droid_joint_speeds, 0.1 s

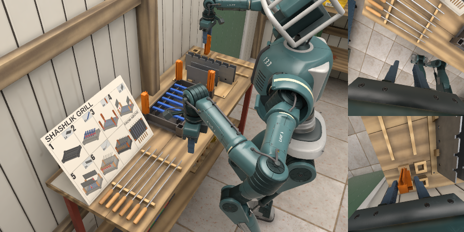R joints 97 76 -101 81 -87 86 19, 443 -521 129, 0 1 -100, 25 97 0, 42. L joints 113 88 -96 128 101 -103 42, 312 362 222, 0 0 -100, 2 -100 0, 37. Torso joints 354. Base. Camera 161 1125 1041, 20 -72 -67, -96 -28 0

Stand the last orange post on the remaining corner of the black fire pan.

[0.00, 0.01, 0.00, 0.04, -0.05, -0.01, 0.04, 0.98, 0.00, 0.00, 0.00, 0.00, 0.00, 0.00, 0.00, 0.66, 0.000, 0.000, 0.000, 0.00]
